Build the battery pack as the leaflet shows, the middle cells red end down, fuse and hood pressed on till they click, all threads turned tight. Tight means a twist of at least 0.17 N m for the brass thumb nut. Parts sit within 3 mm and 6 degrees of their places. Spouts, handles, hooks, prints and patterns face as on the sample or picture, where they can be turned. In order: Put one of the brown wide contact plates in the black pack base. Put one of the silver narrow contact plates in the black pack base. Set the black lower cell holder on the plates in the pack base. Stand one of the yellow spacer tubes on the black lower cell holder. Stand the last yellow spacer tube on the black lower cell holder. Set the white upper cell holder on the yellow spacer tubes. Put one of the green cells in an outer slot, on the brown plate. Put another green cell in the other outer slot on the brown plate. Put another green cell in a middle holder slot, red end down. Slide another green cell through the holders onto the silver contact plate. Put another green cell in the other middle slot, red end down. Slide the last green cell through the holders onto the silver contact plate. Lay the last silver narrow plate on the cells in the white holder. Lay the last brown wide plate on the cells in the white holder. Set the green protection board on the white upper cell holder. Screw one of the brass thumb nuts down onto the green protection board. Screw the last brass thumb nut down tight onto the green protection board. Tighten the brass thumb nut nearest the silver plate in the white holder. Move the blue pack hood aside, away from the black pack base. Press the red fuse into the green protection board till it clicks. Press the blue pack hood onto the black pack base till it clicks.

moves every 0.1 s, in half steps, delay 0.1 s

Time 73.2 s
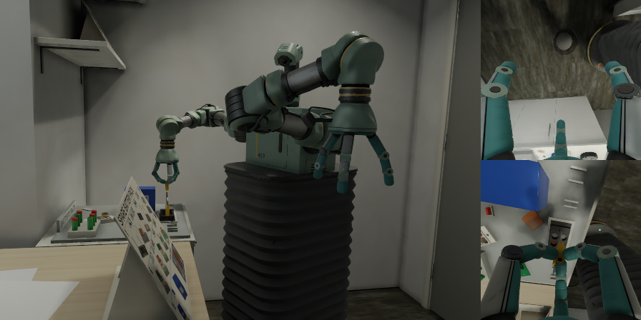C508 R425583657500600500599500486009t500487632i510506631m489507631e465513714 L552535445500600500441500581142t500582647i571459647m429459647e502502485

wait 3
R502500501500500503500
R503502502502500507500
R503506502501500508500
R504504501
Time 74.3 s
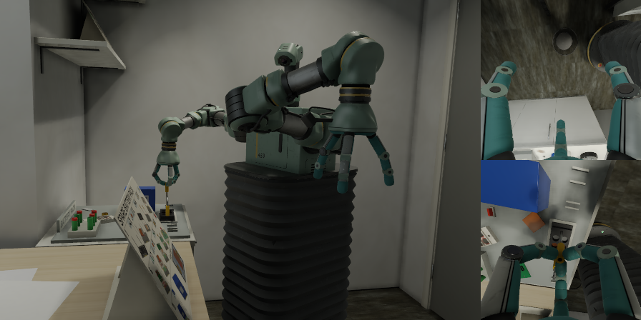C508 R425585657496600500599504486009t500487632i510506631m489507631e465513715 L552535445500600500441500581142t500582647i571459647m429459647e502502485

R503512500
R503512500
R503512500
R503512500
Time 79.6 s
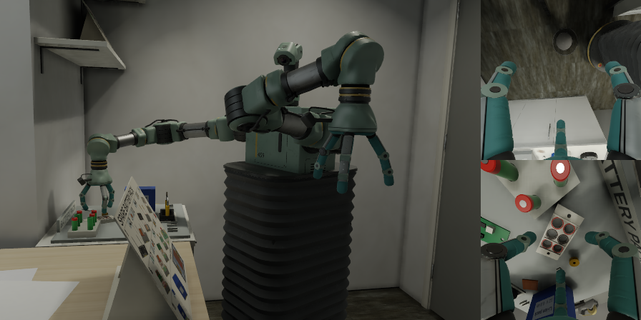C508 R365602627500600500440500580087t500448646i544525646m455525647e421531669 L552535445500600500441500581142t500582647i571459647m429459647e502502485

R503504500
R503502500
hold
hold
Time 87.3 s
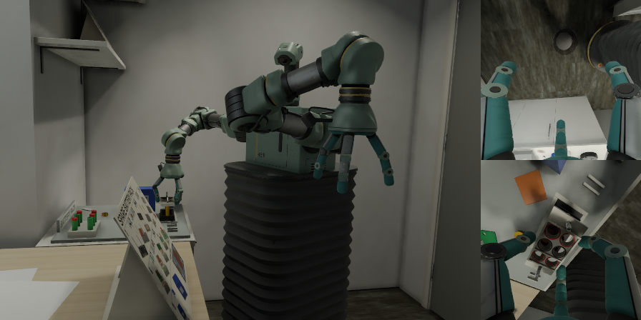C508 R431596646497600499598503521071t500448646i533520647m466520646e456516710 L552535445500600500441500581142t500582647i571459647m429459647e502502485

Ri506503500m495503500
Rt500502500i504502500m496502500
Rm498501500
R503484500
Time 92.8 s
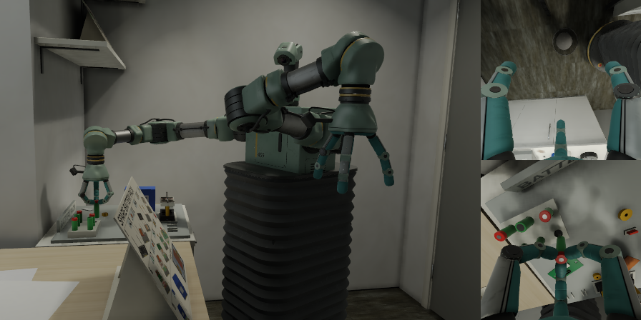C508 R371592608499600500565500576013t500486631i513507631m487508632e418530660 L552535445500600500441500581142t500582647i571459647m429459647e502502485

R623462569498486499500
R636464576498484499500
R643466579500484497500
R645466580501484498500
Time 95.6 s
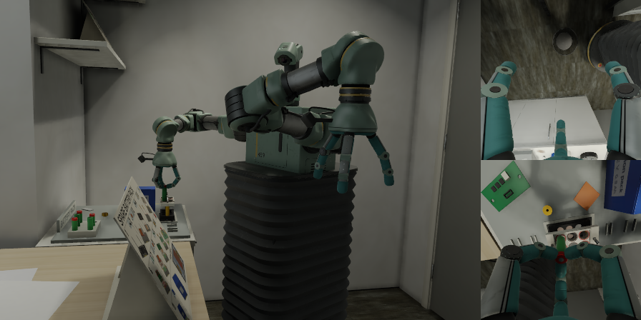C508 R426584639499600500547500588013t500486631i513507631m487508632e449519705 L552535445500600500441500581142t500582647i571459647m429459647e502502485

R503506500
hold
hold
hold
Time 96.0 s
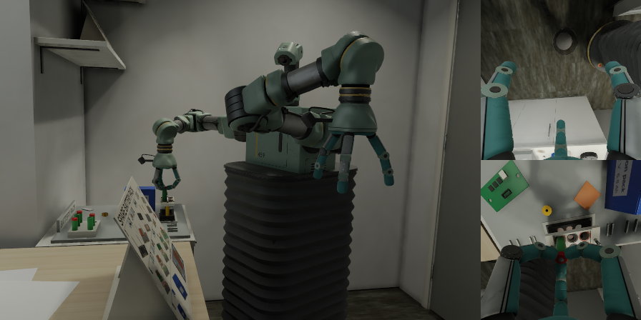C508 R426585638499600501547500588013t500486631i513507631m487508632e448519705 L552535445500600500441500581142t500582647i571459647m429459647e502502485

R503510500
R503524500
R503540500
R503546500
R503544500t500508495i486493490m513492490
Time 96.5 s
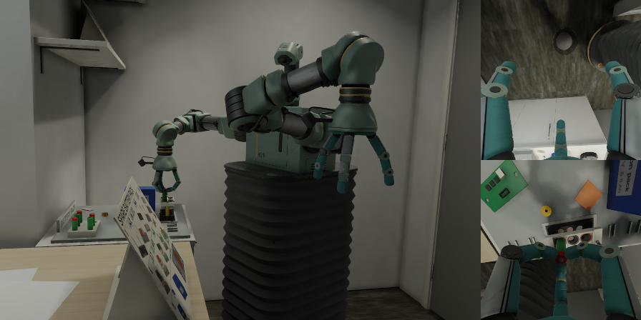C508 R426588638499600501547500588013t500486631i513507631m487508632e448520704 L552535445500600500441500581142t500582647i571459647m429459647e502502485

R503536500
R502524501
hold
hold
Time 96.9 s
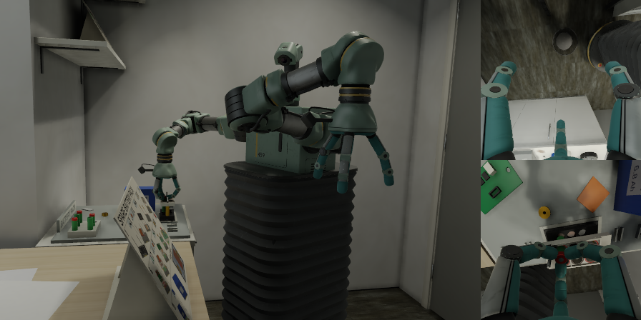C508 R426596638500600501547500588013t500486631i513507631m487507632e447521703 L552535445500600500441500581142t500582647i571459647m429459647e502502485

R503500500t500506496i490495493m510494493
Rt500502499i496498498m504498498
Rt500499500i501500500m499500500
Rt500498500i502501500m498501500
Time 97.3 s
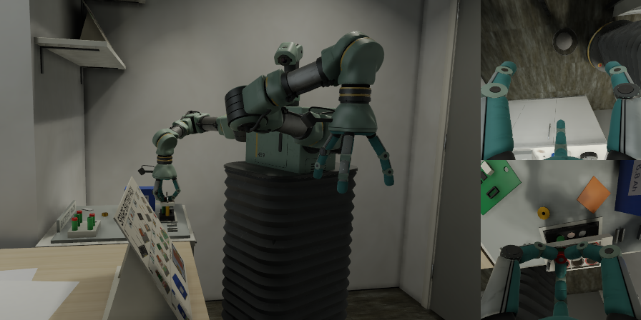C508 R426596638499600501547500588013t500486632i513507631m487507632e447521703 L552535445500600500441500581142t500582647i571459647m429459647e502502485

Rt500498500
hold
hold
Rt500499500
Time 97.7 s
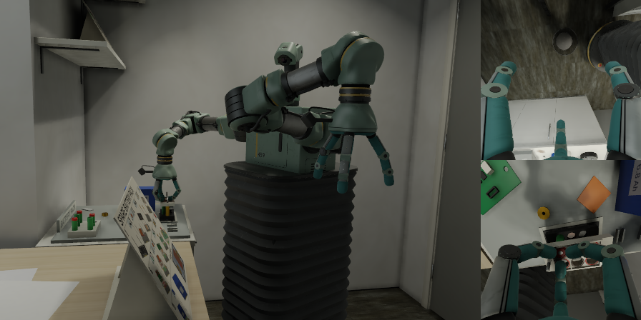C508 R426596638499600501547500588018t500484632i515508632m485508632e447521703 L552535445500600500441500581142t500582647i571459647m429459647e502502485

Rt500498501i501501501m499501501
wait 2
R498474496t500497500i503502500m497502500
R490454490i503502500
R472438474500504500500
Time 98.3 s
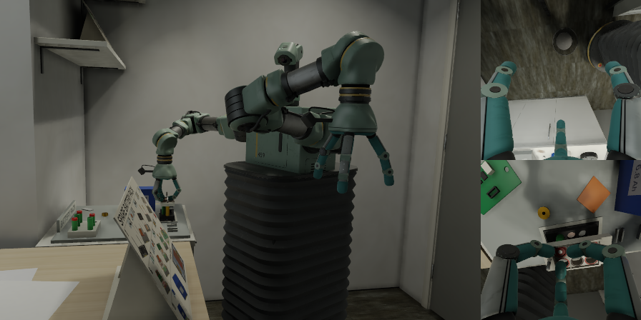C508 R425595638500600501547500588023t500480633i517510632m483510632e447521703 L552535445500600500441500581142t500582647i571459647m429459647e502502485

R451442459500506500500
R423460436500510500500
R402480420500512500500
R386496408500514500500e411522399
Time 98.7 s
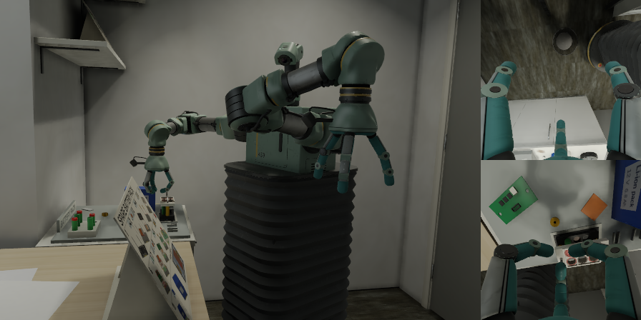C508 R417587632500600501550500587026t500479633i518511632m482511632e442522699 L552535445500600500441500581142t500582647i571459647m429459647e502502485

R380504403500514500500
R380508403499514502500
R380508403499514502500
R382510404499514502500
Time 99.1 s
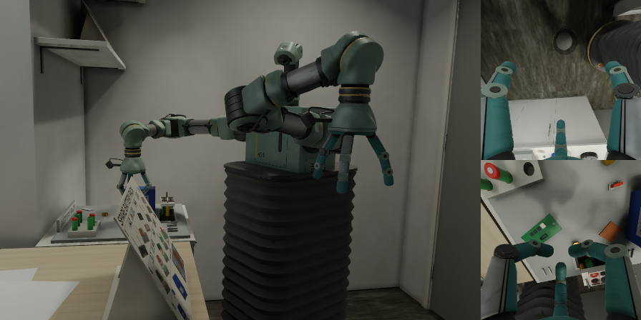C508 R395588615500600500558499582026t500479633i518511632m482511632e426526678 L552535445500600500441500581142t500582647i571459647m429459647e502502485

R382510404499514502500
R391512412500514503500
R404516421500512503500
R427520441500510503500
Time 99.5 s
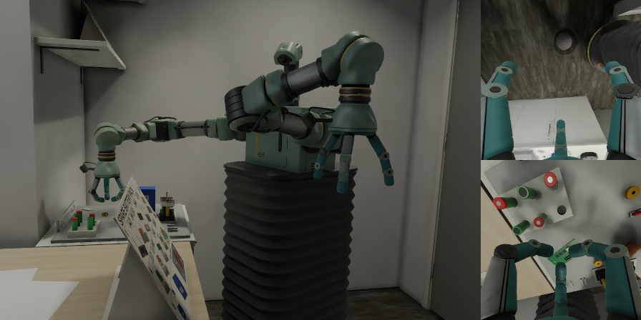C508 R379590602501600500563499578026t500479633i518511632m482511632e419528663 L552535445500600500441500581142t500582647i571459647m429459647e502502485

R449522457
R472520477
R488516489
R498510499
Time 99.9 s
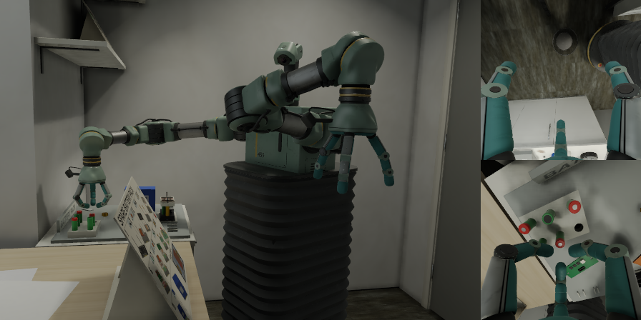C508 R370594595500600500566500576026t500479633i518511632m482511632e415530650 L552535445500600500441500581142t500582647i571459647m429459647e502502485

R502506501
hold
hold
hold
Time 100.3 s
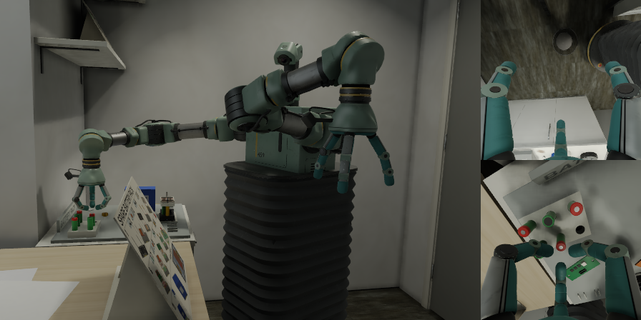C508 R370595595500600500566500576026t500479633i518511632m482511632e415531650 L552535445500600500441500581142t500582647i571459647m429459647e502502485

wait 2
R502514501
R502530501
R502540501
R502536501t500505500i497498500m503498500
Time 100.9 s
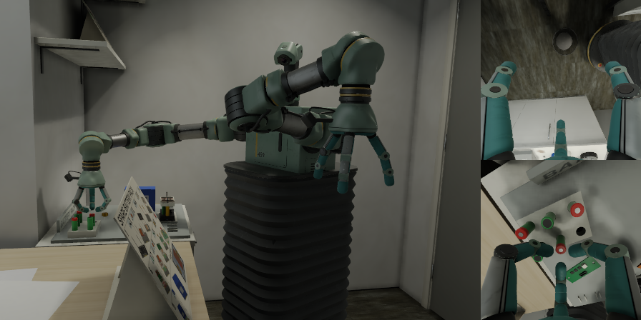C508 R370598595500600500566500576026t500479633i518511632m482511632e415532649 L552535445500600500441500581142t500582647i571459647m429459647e502502485

R502524501t500506500i496498500m504498500
R502512501i496498500m504498500
Rt500504500i496498500m504498500
R503500500t500504500i496497500m504498500
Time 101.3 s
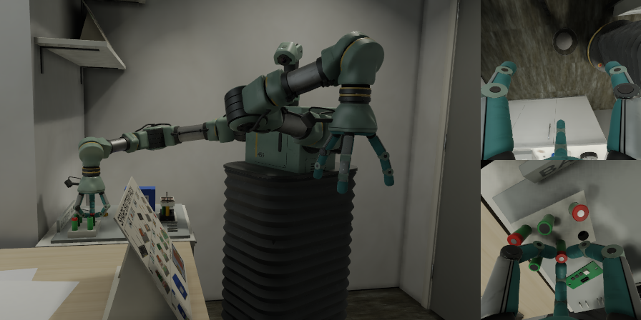C508 R370602595500600500566500576017t500485633i515509632m485509632e416534649 L552535445500600500441500581142t500582647i571459647m429459647e502502485

Rt500499500i500499500m501500500
Rt500503497i495497496m506497496
Rt500507494i489494491m511493491
Rt500510493i486492489m514492489
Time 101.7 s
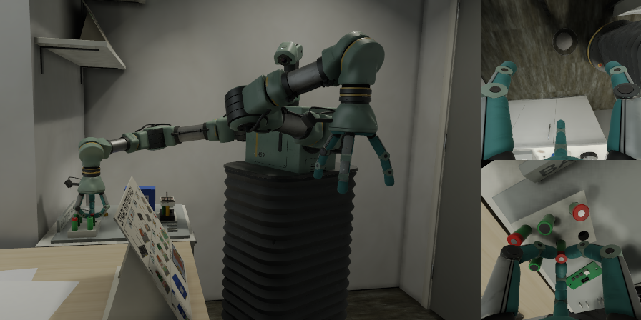C508 R370603595500600500566500576014t500486632i514507632m487508632e416534649 L552535445500600500441500581142t500582647i571459647m429459647e502502485

hold
hold
hold
R502482501
R502466501
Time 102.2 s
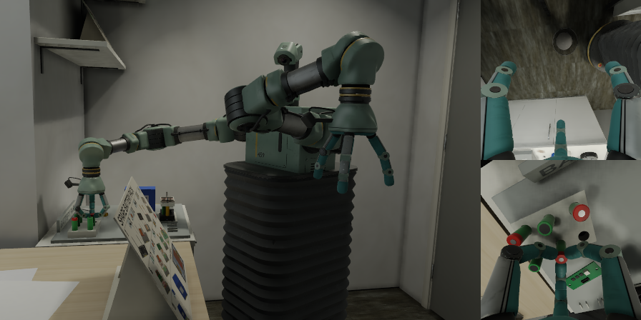C508 R370603595500600500566500576013t500486631i513507631m487507631e416535649 L552535445500600500441500581142t500582647i571459647m429459647e502502485

R502452501
R504446501
R511436506500502500500
R520428513500504500500
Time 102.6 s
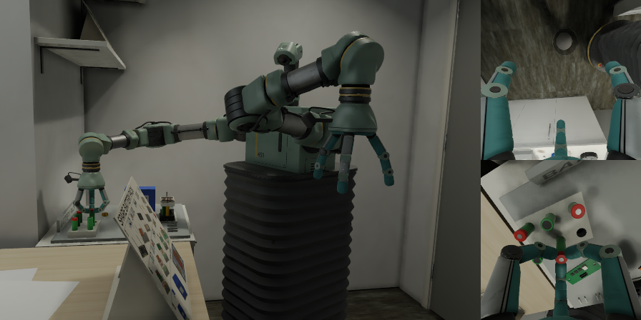C508 R370597595500600500566500575013t500486631i513507631m487507631e415532649 L552535445500600500441500581142t500582647i571459647m429459647e502502485

R546430532500510500500
R572440551500516500500
R602452574500522500500
R620456587498526499500
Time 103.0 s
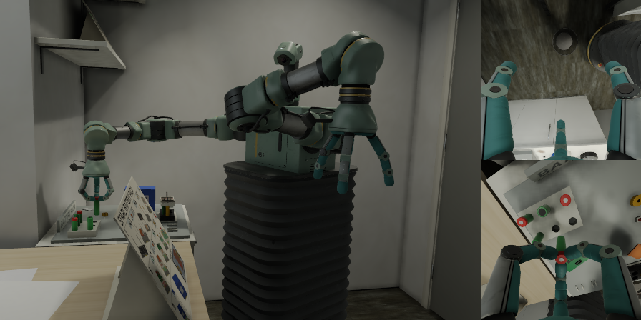C508 R375587599499600500569500573013t500486631i513507631m487507631e417527657 L552535445500600500441500581142t500582647i571459647m429459647e502502485

R631460595500528497500
R634460597500528497500
R636462599501530498500
R637462597501530498500
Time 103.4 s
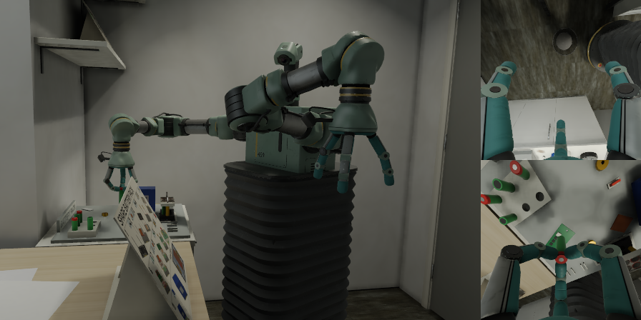C508 R394581613499600500578501562013t500486631i513507631m487507631e425524677 L552535445500600500441500581142t500582647i571459647m429459647e502502485

R637462597501530498500
R634462595501528498500
R623466589500526497500
R609476578500522497500
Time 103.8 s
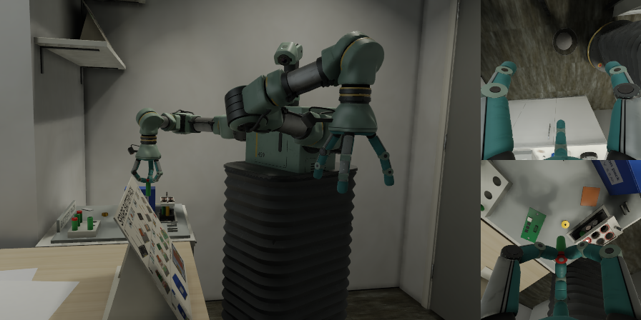C508 R415575628499600500587501549013t500486631i513507631m487507631e438521695 L552535445500600500441500581142t500582647i571459647m429459647e502502485

R583500559500518497500
R560526540501512498500
R536546522500508500500
R519552512500504500500
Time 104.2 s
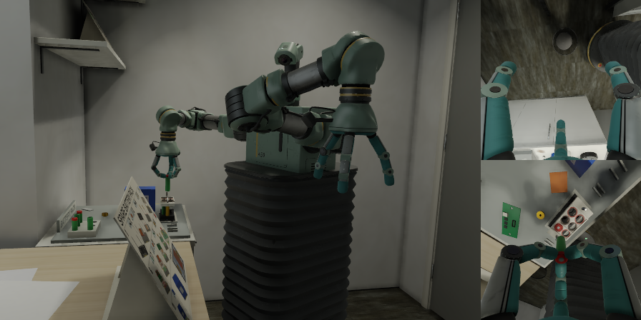C508 R431575639500600500592500539013t500486631i513507631m487507631e451518707 L552535445500600500441500581142t500582647i571459647m429459647e502502485

R508542503
R503528502
R502514501
hold
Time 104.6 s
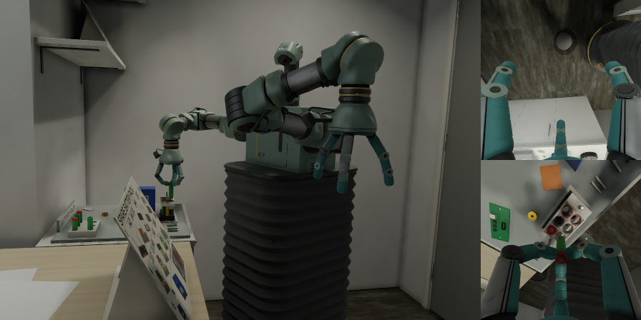C508 R432582640500600500593500537013t500486631i513507631m487507631e452518707 L552535445500600500441500581142t500582647i571459647m429459647e502502485

R503502500
hold
R503498500i486494490m513492490
hold
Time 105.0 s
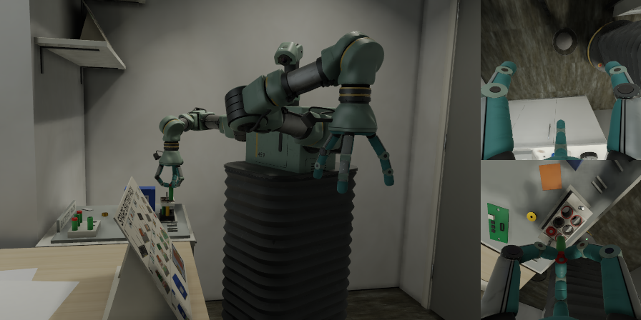C508 R432583640500600500593500537013t500486631i513507631m487507631e452518707 L552535445500600500441500581142t500582647i571459647m429459647e502502485

hold
R503498500
R501502498502500501500
R502504497
R502506497
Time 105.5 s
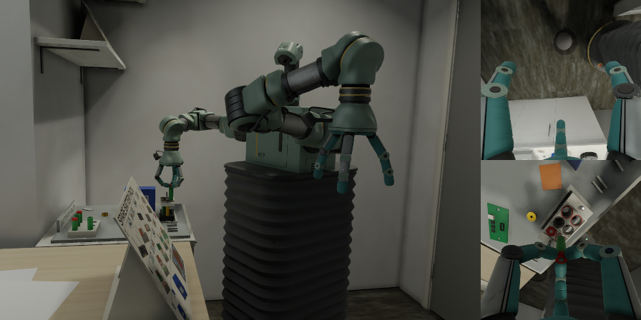C508 R432583640500600500593500537013t500486631i513507631m487507631e452518707 L552535445500600500441500581142t500582647i571459647m429459647e502502485

R503506500
R503508500
R503506500
hold
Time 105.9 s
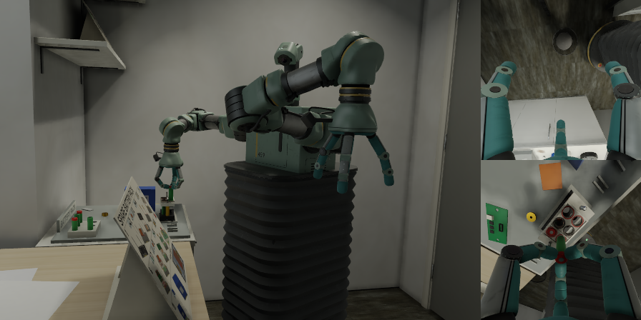C508 R432584640500600500593500537013t500486631i513507631m487507631e451518707 L552535445500600500441500581142t500582647i571459647m429459647e502502485

R503500500
hold
hold
R503510500
R503524500
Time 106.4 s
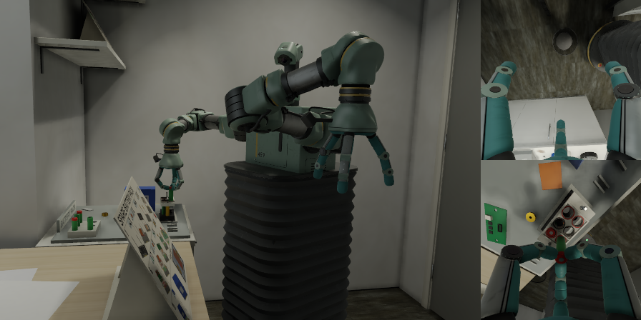C508 R432585639500600500593500537013t500486631i513507631m487507631e451518707 L552535445500600500441500581142t500582647i571459647m429459647e502502485

R503540500
R502546501
R502544501
R502536501500500500500
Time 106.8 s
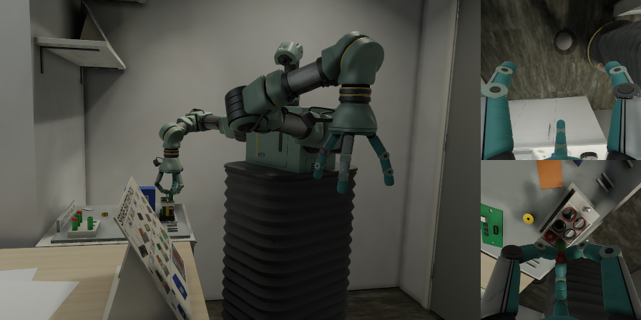C508 R432591639500600501593500537013t500486631i513507631m487507631e450519706 L552535445500600500441500581142t500582647i571459647m429459647e502502485

R503524500
hold
hold
R503500500t500507496i490495493m510494493
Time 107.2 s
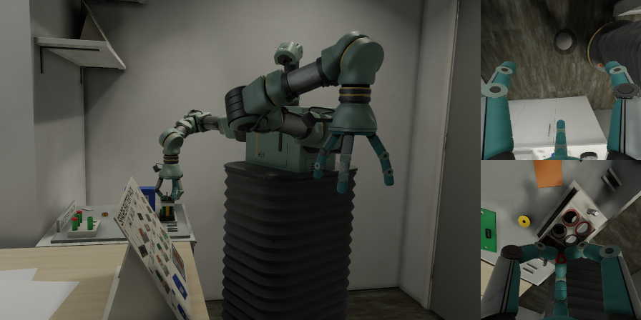C508 R432596639500600501593500537013t500486631i513507631m487507631e449520705 L552535445500600500441500581142t500582647i571459647m429459647e502502485

Rt500502499i496498498m504498498
Rt500499500i501500500m499500500
Rt500498500i502501500m498501500
Rt500498500
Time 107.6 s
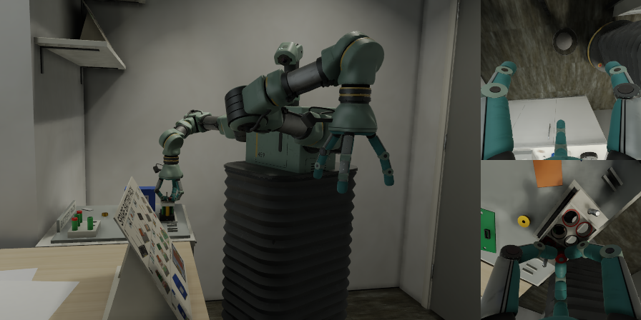C508 R432596639500600501593500537015t500485632i514508632m486508632e449520705 L552535445500600500441500581142t500582647i571459647m429459647e502502485

hold
hold
Rt500499500m499501500
Rt500498501i501501501m499501501
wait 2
R496472495500498500500t500497500i503502500m498502500
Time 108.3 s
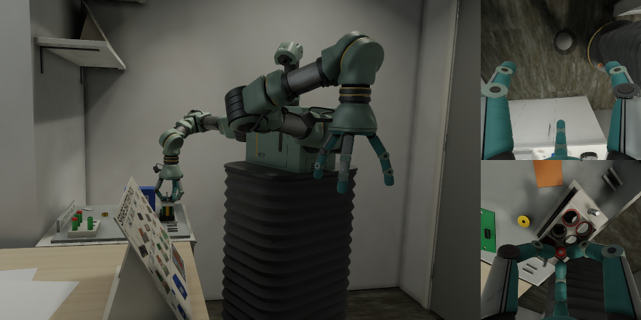C508 R432596639500600501593500537020t500482633i516509632m484509632e449520705 L552535445500600500441500581142t500582647i571459647m429459647e502502485

R488448486500496500500
R465434467500492500500m498501500
R443442443500486500500
R415464417500480500500
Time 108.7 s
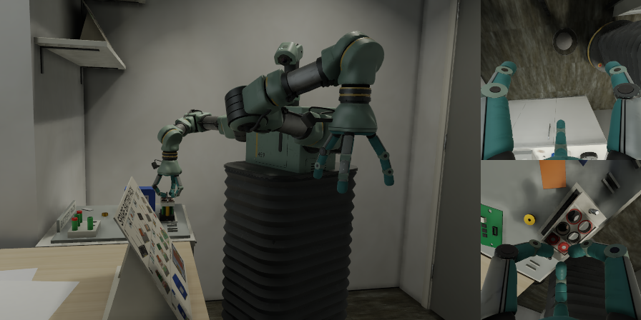C508 R430591638500600500592500539025t500479633i518510632m483510632e448520705 L552535445500600500441500581142t500582647i571459647m429459647e502502485

R393484396500476500500e397528394
R382500384500472500500
R375506380500472500500
R378508379500472500500
